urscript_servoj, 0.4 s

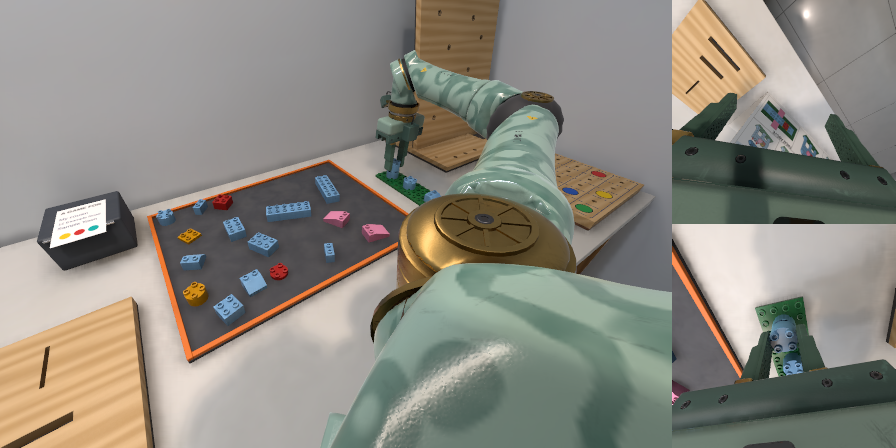R joints 105 111 -82 67 -125 112 -41, 256 -765 46, 2 -1 -100, -64 -77 -1, 30. L joints 151 29 -100 98 163 -116 106, 510 111 236, 1 0 -100, 0 100 0, 110. Torso joints 112. Base. Head -73 39. Camera 206 -81 389, 23 -74 -63, -96 -29 0
servoj([1.8398, 1.9410, -1.4345, 1.1686, -2.1804, 1.9570, -0.7139]) # right
rq_move(185) # right
servoj([2.6330, 0.4996, -1.7492, 1.7080, 2.8510, -2.0225, 1.8554]) # left
rq_move(0) # left
set_torso([0.112])
set_base([0.000, 0.000, 0.0000])
set_head([-1.2728, 0.6882])

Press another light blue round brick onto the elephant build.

servoj([1.8482, 1.9480, -1.4508, 1.1862, -2.1725, 1.9427, -0.6980]) # right
rq_move(208) # right
servoj([2.6335, 0.4975, -1.7493, 1.7063, 2.8517, -2.0230, 1.8558]) # left
set_base([0.000, 0.000, 0.0001])
